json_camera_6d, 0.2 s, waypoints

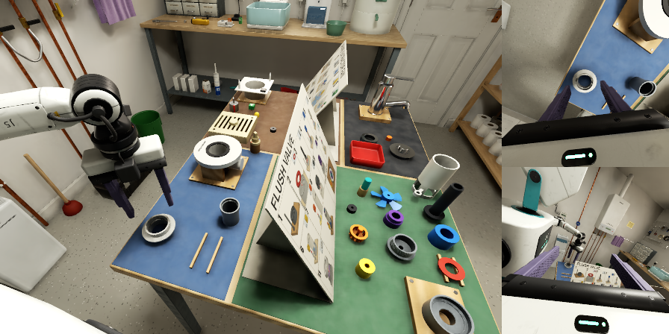R 258 29 71, -84 -32 44, 50 -76 42, 128. L -229 86 525, 0 72 69, 92 -27 28, 74. Base. Camera 523, 0 -73 -69
{"right": {"position": [0.258, 0.029, 0.071], "rotation": [-0.199, -0.567, -0.799, 0.500, -0.760, 0.415], "gripper": 0.128}, "left": {"position": [-0.229, 0.086, 0.525], "rotation": [-0.385, -0.636, 0.669, 0.923, -0.268, 0.276], "gripper": 0.074}, "base": [0.000, 0.000, 0.000]}

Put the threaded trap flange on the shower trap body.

{"right": {"position": [0.259, 0.029, 0.072], "rotation": [-0.199, -0.568, -0.799, 0.500, -0.760, 0.416], "gripper": 0.128}, "left": {"position": [-0.230, 0.106, 0.540], "rotation": [-0.383, -0.634, 0.672, 0.924, -0.265, 0.275], "gripper": 0.074}, "base": [0.000, 0.000, 0.000]}
